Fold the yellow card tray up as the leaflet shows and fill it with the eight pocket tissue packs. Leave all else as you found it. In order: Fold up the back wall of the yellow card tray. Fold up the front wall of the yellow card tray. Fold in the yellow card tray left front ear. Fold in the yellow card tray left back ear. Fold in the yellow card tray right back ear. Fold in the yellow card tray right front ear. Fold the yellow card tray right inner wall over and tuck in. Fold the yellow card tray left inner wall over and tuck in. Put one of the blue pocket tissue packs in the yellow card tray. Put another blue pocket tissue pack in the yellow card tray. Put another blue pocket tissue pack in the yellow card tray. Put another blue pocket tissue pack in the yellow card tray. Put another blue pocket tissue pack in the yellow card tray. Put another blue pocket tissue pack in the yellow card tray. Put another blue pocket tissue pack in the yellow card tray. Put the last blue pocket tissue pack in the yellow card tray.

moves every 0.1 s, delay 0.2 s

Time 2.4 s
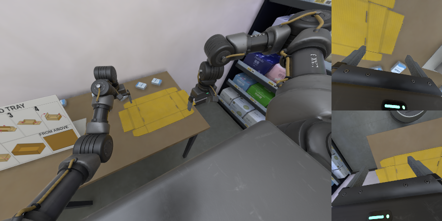C554 R547625352500600500410500456110e603538349 L436637361500600500410500455110e439606287

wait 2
L500499502501501502500
L500498506503502504500
L500497511505504507500
L500495515507506509500
L502494519509509512500
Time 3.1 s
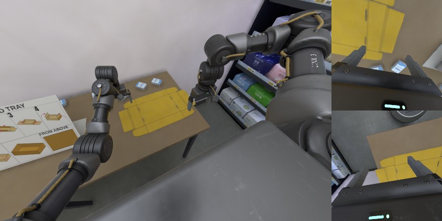C554 R547625352500600500410500456110e603538349 L436636362497600502410498457110e439606287

L504493523511511514500
L507492526513513516500
L510492528514515517500
L515493529514518518500
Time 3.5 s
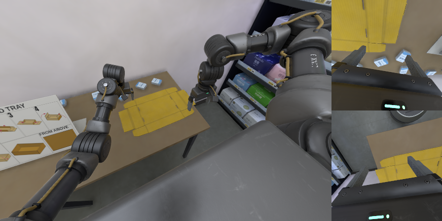C554 R547625352500600500410500456110e603538349 L437634370482597515406488467110e437605288

L521496529514521519500
L527500528514524519500e491494503
L531505524513527519500e489494503
L535507520508534521500e489489505
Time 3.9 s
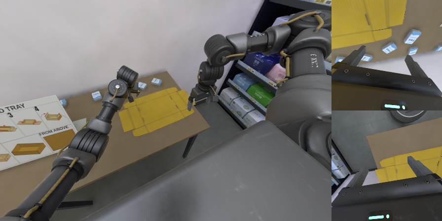C554 R547625352500600500410500456110e603538349 L443632381466586538406469486110e435603289

L537508516502543527500e489482509
L534510512496549532500e488473513
L525516506491550532500e488467515
L519519502490542521500e489464515
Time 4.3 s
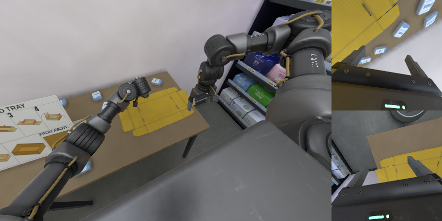C554 R547625352500600500410500456110e604538349 L456634388465571562422441523110e432599291

L514520499490531505500e490466513
L509519495488521495500e490467511
L501518489485514492500e493467510
L492517482481510492500e494466509
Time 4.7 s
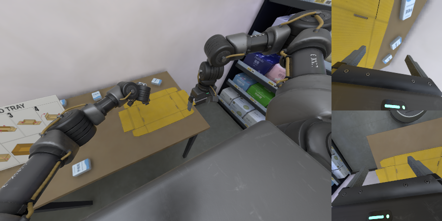C554 R547626352500600500410500456110e603538349 L463642389483572568459432561110e428587296

L483514477479506493500e495467508
L475510473478501494500e496468507
L470505471478497495500e496470505
L467500469479494496500e495471504
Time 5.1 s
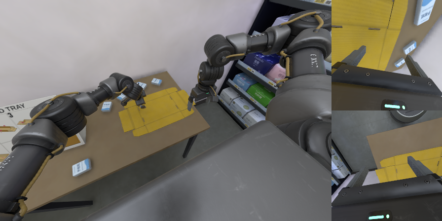C554 R547626352500600500410500456110e603538349 L460648383497586550462453579110e425575300

L466495470480492496500e495473503
L467490471481490497500e498475503
L470488473483488497500e499478503
L473486476485488498500e500480503
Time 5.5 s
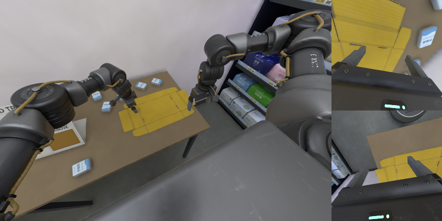C554 R547625352500600500410500456110e603538349 L447648371500597526453477585110e422564301

L477486479487489499500e501483500
L481486483490490499500e500486502
L486488486492492499500e500490500
L489490490494493499500e500490500
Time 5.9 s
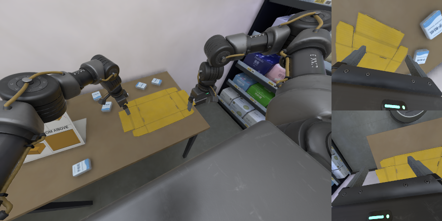C554 R547625352500600500410500456110e603538349 L438643363499600507440494580110e422556302

L494496493496496500500e502497500
L497497497e501497499
hold
hold
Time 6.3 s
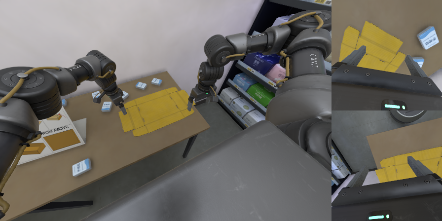C554 R547625352500600500410500456110e604538349 L434639359500600500434500575110e422553302

hold
hold
B502500498
B512500489
B527499476
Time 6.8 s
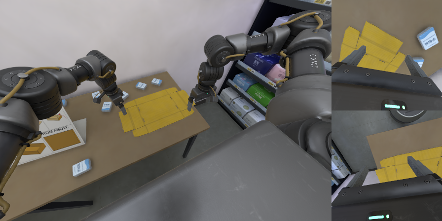C554 R547626352500600500410500456110e603538349 L434640359500600500434500575110e422553302

R500501502 L500501503 B542499462
B553498452
L500503505 B559497447
B560497445
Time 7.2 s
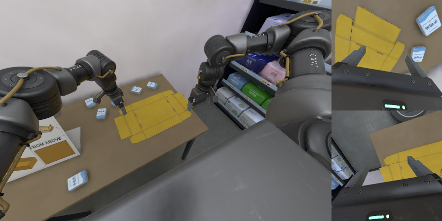C553 R547625352500600500410500456110e603539350 L434639360500600501434499575110e421553299

B556497450
B547498458
B533499470
B517499485
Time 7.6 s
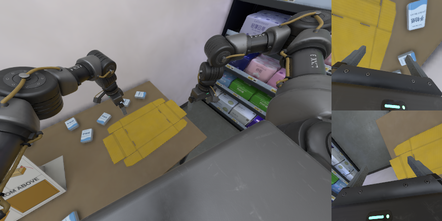C554 R547626352500600500410500456110e603538348 L434640359500600500434500575110e422553297

R499498497 L499498496
hold
hold
hold
